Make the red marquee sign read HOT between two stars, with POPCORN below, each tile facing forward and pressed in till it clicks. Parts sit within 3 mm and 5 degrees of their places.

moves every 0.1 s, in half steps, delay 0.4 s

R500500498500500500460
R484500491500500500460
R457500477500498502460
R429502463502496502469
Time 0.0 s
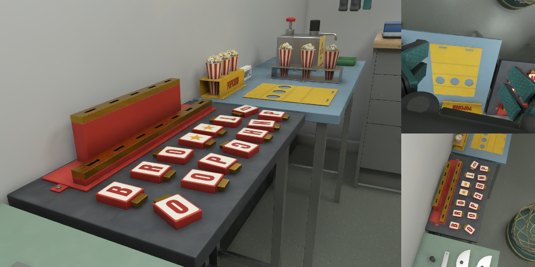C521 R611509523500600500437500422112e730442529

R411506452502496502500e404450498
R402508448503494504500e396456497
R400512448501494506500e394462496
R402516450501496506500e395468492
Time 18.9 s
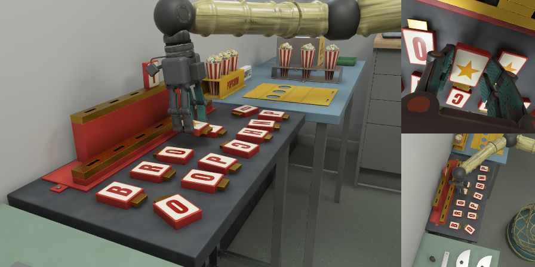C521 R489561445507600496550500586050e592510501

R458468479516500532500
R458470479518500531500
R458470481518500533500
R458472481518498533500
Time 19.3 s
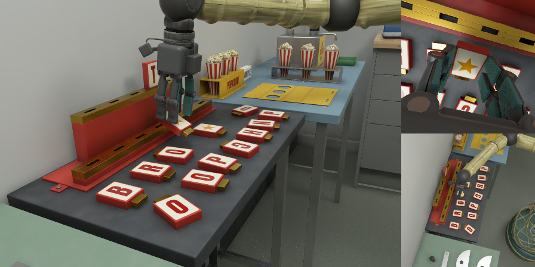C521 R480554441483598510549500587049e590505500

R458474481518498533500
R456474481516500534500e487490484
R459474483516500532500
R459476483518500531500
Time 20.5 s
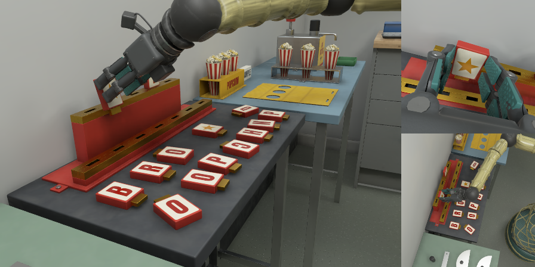C521 R452537429425552541548500588049e581496488

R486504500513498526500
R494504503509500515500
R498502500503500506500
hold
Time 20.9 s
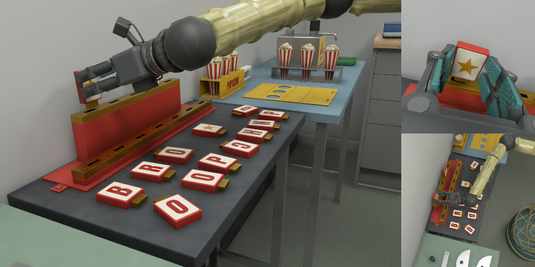C521 R444534427415528546547500588049e578499483

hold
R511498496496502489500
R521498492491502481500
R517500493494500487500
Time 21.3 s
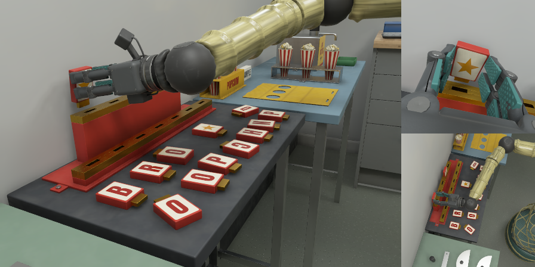C521 R443535427413517546547500588049e577501482

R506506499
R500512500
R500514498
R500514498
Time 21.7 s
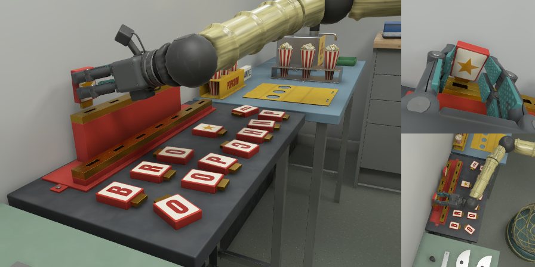C521 R446535426415526546547500588049e578499483

R500514500
hold
hold
hold
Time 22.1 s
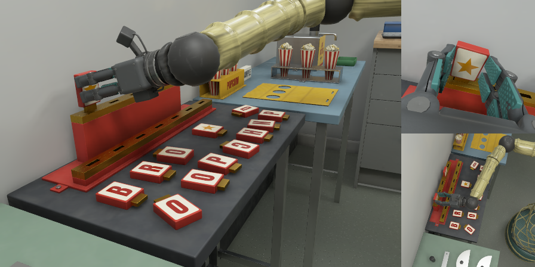C521 R446537426415526546547499588049e578501483

hold
R500514500
R500526500
R500524500
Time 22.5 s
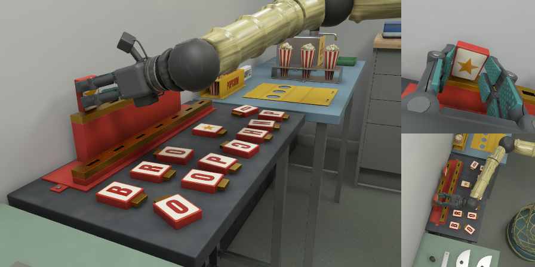C521 R446539426415527545547499588049e578501483

hold
R498510502
R502496500
R502492500
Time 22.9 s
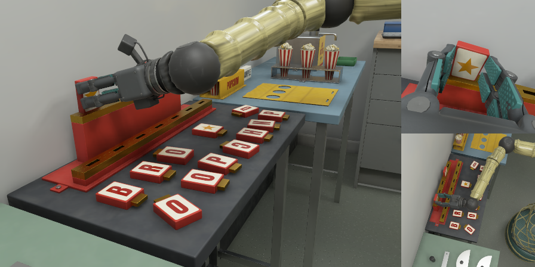C521 R446540426414524546547500588049e578503482

hold
hold
R502494500500500500512
hold
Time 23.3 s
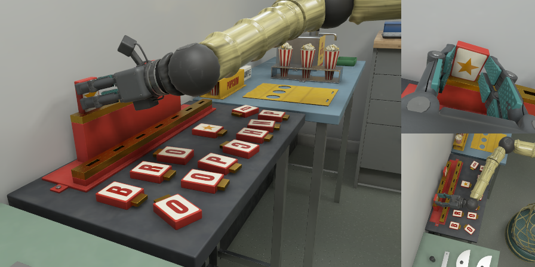C521 R446540426415526546547499588049e578502483

hold
hold
R511498494
R532490484
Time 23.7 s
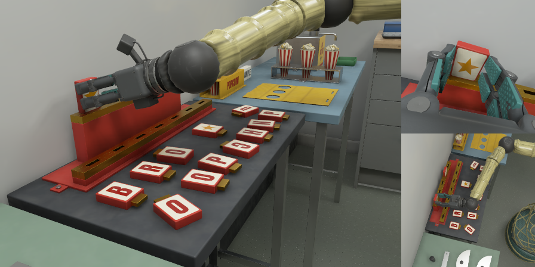C521 R446540426415526546547500588054e578502483

R552490485497500494497
R567498499493502485500
R574510516488502478500
R577518525485500472500
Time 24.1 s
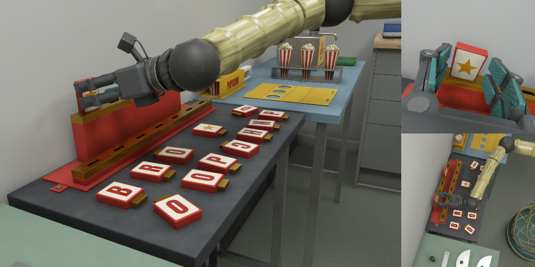C521 R448539425415527546547500588061e578501484

R580522531482500467500
R580524531482500465500
R576524530482500465500
R574526530482502465500
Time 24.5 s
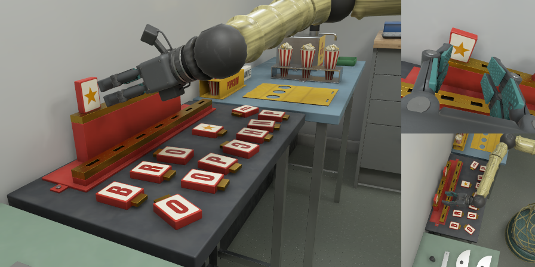C521 R462539426419539544548500588058e585499494

R574526530482502465500
R574526530482500465500
R574526530482500465500
R572526530482500465500
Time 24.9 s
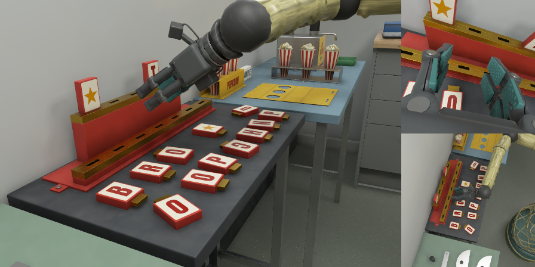C521 R479544432432563537547500588058e594500505

R570526531482500465500
R568526529482502465500e540520534
R568526527482502465500e535526527
R568526527482500465500
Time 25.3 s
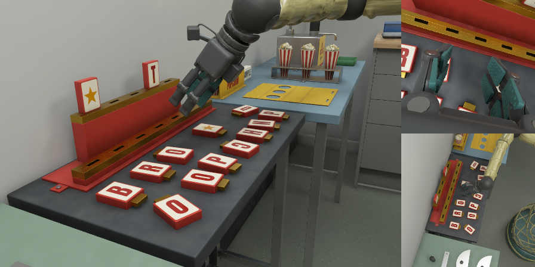C521 R495549438450582527548500588058e603501514

R566526527482500467500
R563528526482500465500
R557528527482500465500
R548526522482500465500
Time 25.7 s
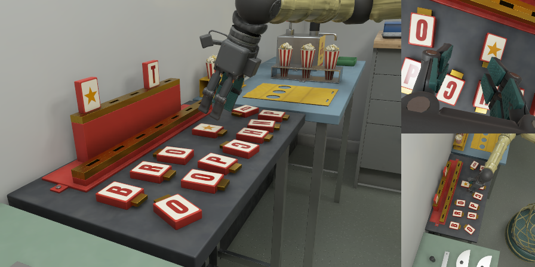C521 R510555444473595515548500588058e612505521

R539524516484500466500e509526503
R526520508485500470500e499526496
R515514504488500478500e495516495
R504506501e495504497
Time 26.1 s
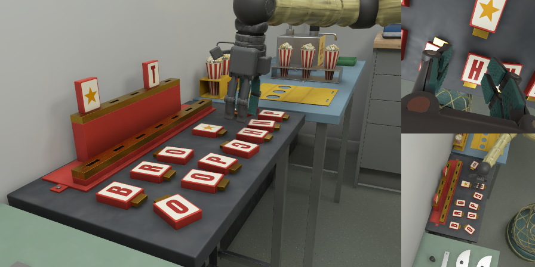C521 R523560450497600501548500587058e618509525

Re498502498
hold
hold
R500518500
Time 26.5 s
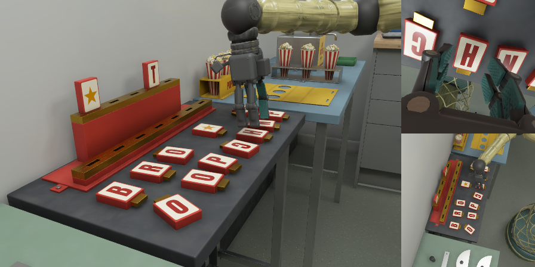C521 R528564452515598491548500587058e618513524

R498536498
R498538498
R500528500
R500516500
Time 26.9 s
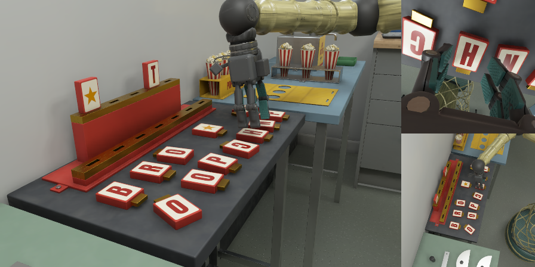C521 R528565452515598491548500587058e618513524

R500508500
hold
R500502500
R500500500502500500481
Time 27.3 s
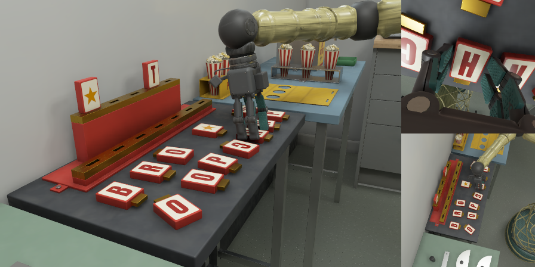C521 R528572452515598491548500587058e618516523

hold
hold
hold
R502496500
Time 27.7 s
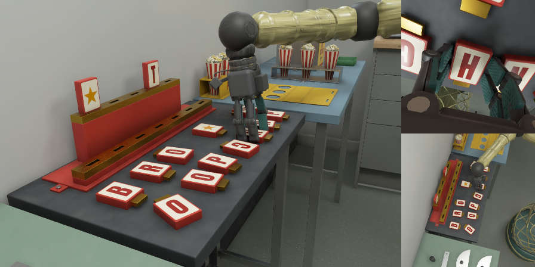C521 R528573452515598492548499587053e618516523

R502476498e502496502
R496454499500500502500e498486500
R479448495504500510500
R462452492509500517500
R446458491514500524500
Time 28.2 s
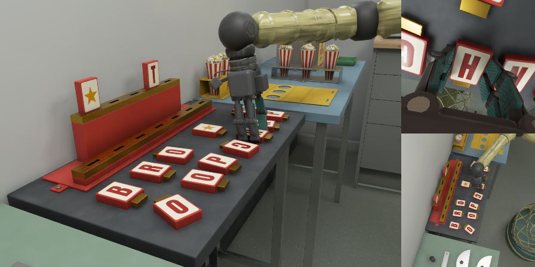C521 R528572452516598492548499587049e618516523

R436462491515500530500
R433464489516500534500
R433466489518500533500e477476486
R431468489518500533500e475480482
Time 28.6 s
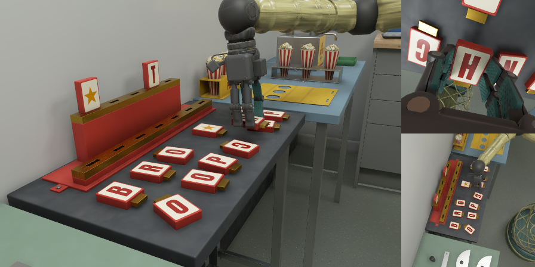C521 R522561451507600497549499587049e614509522

R429472490518500533500e474482480
R432470491518498533500
R433472489516498536500
R436476491516500536500
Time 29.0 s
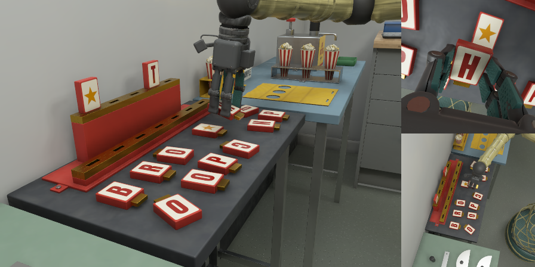C521 R508554449484598510548500587049e609503518

R434476491518500533500
R434474491518500533500
R436476491518500533500
R438478492518498533500
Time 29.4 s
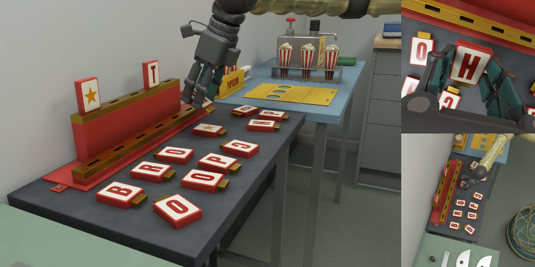C521 R493547447460589522548500588049e604499514

R436480493518498533500
R436480493516500534500
R438480492516500534500
R438482492518498535500e477518473
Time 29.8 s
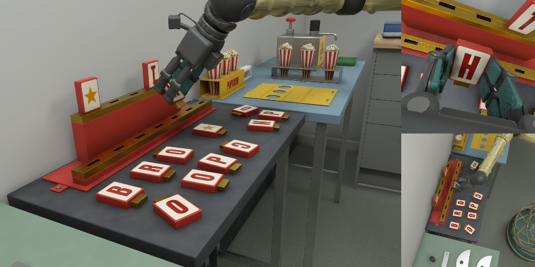C521 R479542445441574533548500588049e598496509

R440486496518500535500
R447492497518500533500
R453494498518500533500
R467500499515498530500
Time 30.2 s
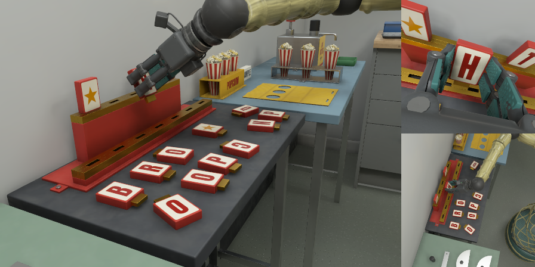C521 R465537444425553540547500588049e592498503

R480506503512498524500
R490504502507500515500
R496502499503500506500
R500500498
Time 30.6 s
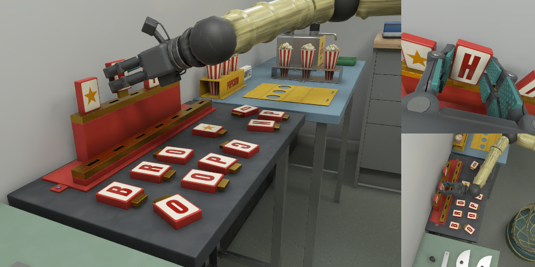C521 R454535443415527545547499588049e588502498

hold
R500502502
R500506502
R500512502500502502500
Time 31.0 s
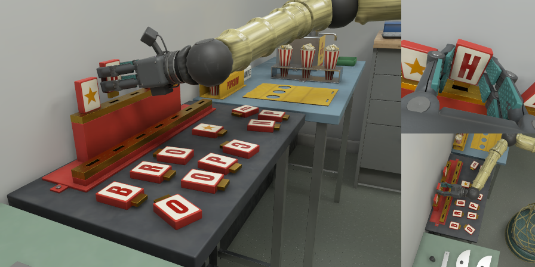C521 R452536444413518546547499588049e588504497

R500514502
R500514500500500500500
R500514500
R500516500
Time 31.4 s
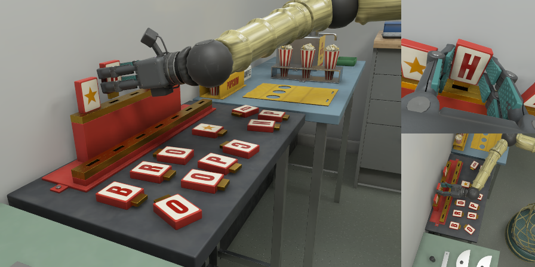C521 R452537444413518546547499588049e588505497

R500512500
hold
hold
R500512500
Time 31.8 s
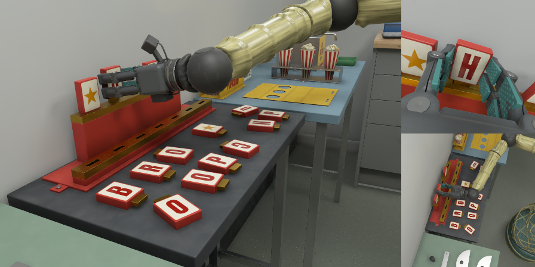C521 R452540444413517546547500588049e588507497

R500526500
R500526500
hold
R500510502
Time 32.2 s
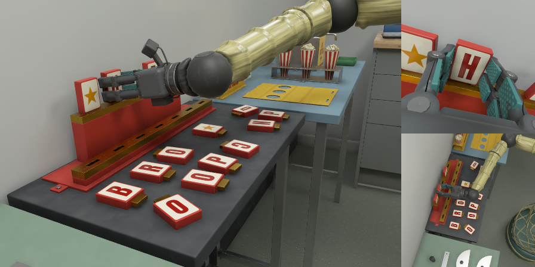C521 R452542444413517546547500588049e588507497

R500498502
R500494502
hold
hold
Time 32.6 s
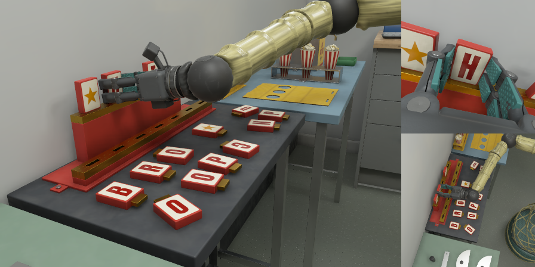C521 R452543444413516546547500588049e588508496

R500494502500500498512
hold
hold
hold
R511498492500500500500
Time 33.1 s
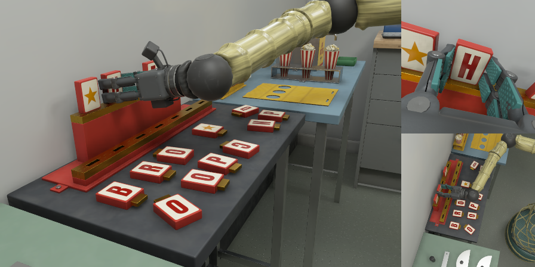C521 R452542444413517546547500588049e588507497

R533494480
R542492475503500495500
R532496472510498488500
R521500470517496479500
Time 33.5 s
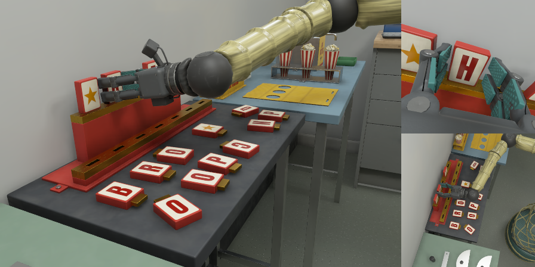C521 R452542444413517546547499588061e588507497

R519504466520494472500
R518506462521492470500
R518508464523492470500
R516510465523490470500
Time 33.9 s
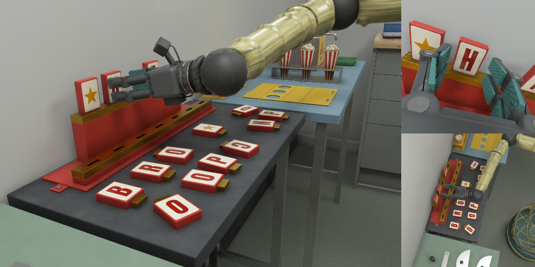C521 R459541439414520546546492589061e588502497

R516508463521490470500
R516508463521488470500
R516510465521488468500
R516508465521486470500
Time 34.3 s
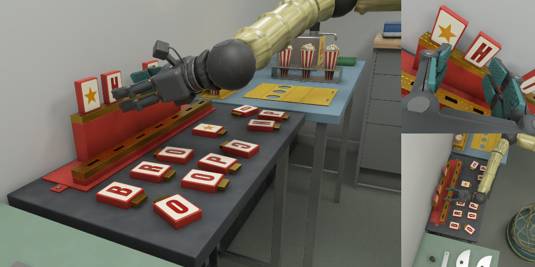C521 R463542431417531546536468588061e584493493

R514510465519486470500
R514510465519486470500
R514510465519484470500
R514508465519482470500
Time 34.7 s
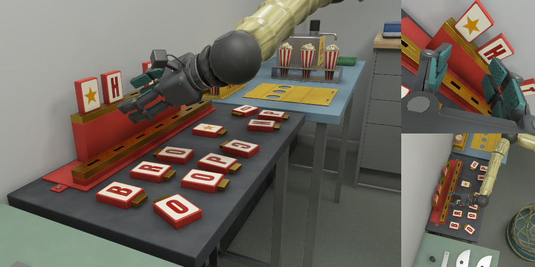C521 R466544423421543544518448583061e581485488

R514510465517482471500
R515510467517482471500
R515510467517480471500
R514510465515478471500
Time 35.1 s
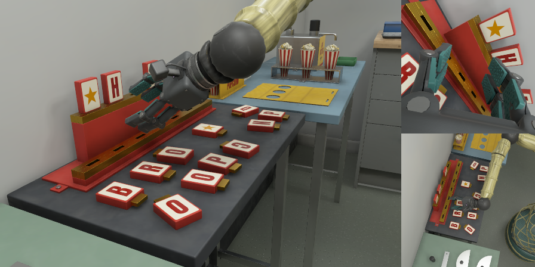C521 R469547416427553542496434575061e578477482

R515510467515478471500e492486477
R513510467515478471500
R513510467514478473500
R513508467514476473500
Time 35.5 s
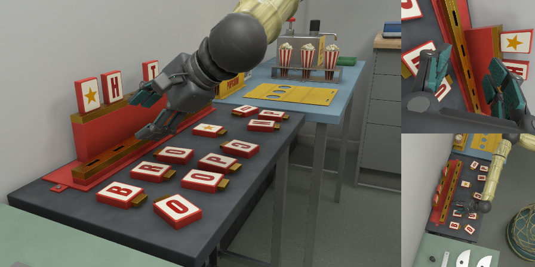C521 R472549408433563540470428563061e576472476

R515512467514476473500
R513510467512474474500
R513510469510474474500
R513510469510474474500
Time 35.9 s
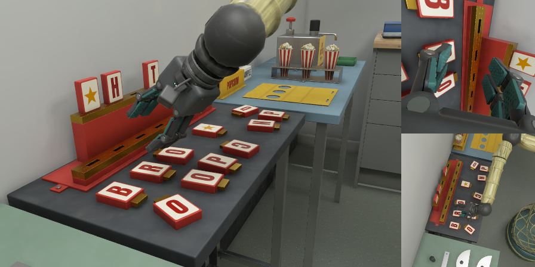C521 R475551401441572537446431548061e574469471

R513510469510472474500
R513510469510472474500
R513512469508472476500
R513512469506472477500
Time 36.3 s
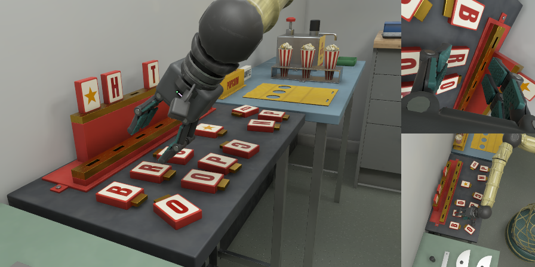C521 R478554394449580533425441529061e572467466

R511510470506470477500
R511510470506470477500
R511512470504470477500
R511512472504468477500
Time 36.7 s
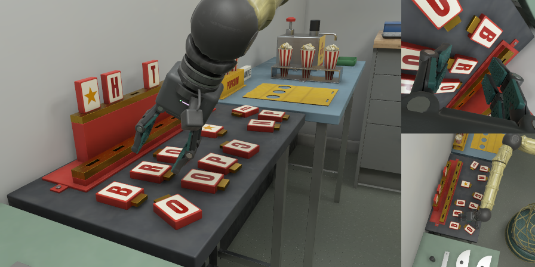C521 R481556387459586529411455508061e571468462

R512512474504468477500
R512512474502468477500
R511514472501468480500
R510514474501468480500
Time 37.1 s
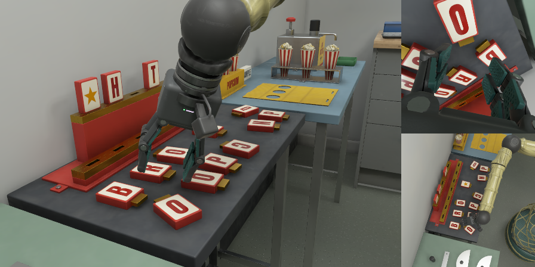C521 R483559380469592524405471485061e569470458

R508514478499468480500
R508512485499468480500
R505510491497472484500
R501506496498480490500
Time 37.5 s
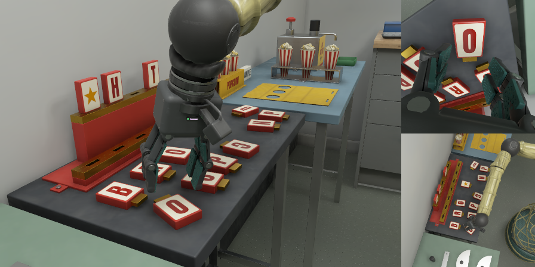C521 R485562375479596519409488461061e567474455

R502504498499492494500
hold
R500500500
hold
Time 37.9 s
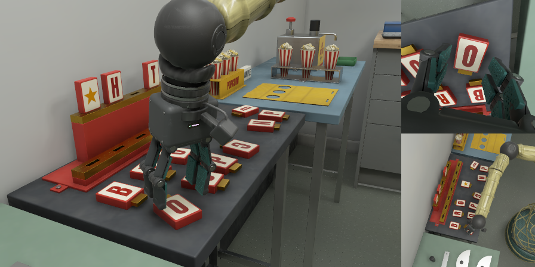C521 R486564372488598514418499442061e566478454

hold
R500512500
R500526498500498500500
R500532498
R500528500
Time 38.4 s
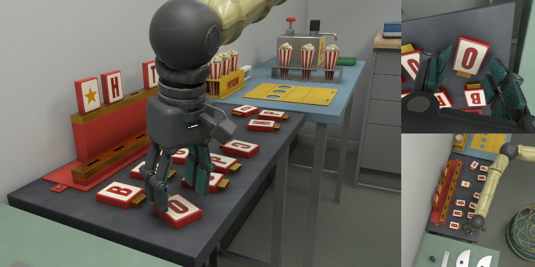C521 R487565372490599514419500441061e566479453

R502518500
R502508500
R500502500
R500500500500500502478
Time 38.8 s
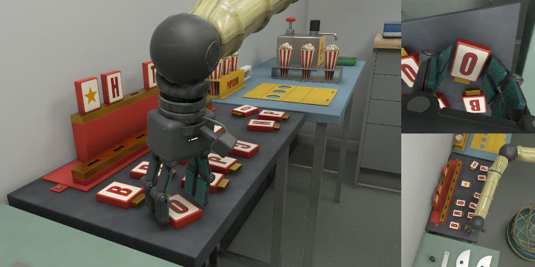C521 R487571371490599514420500440061e565482453

R500500500
hold
hold
R500496500
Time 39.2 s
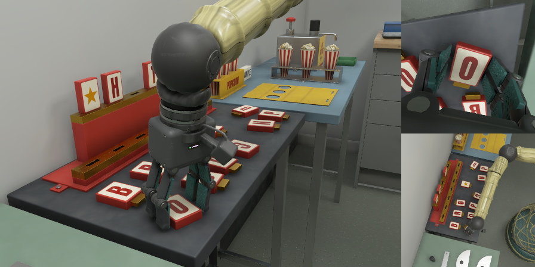C521 R487572371489598514420500440061e565483453

R500476500
R500454502500502500500
R500452512501510504500
R498460523502518510500
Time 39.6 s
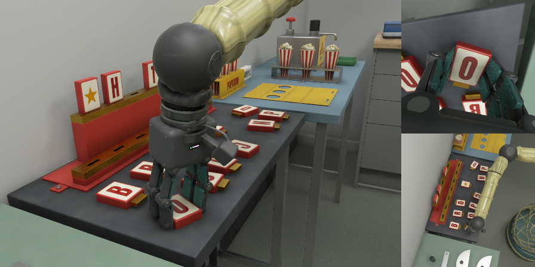C521 R487572371489598514420499440049e565482453

R496466533503526516500
R493468542501532518500e513474530
R493470544499532520500
R494474546499532520500
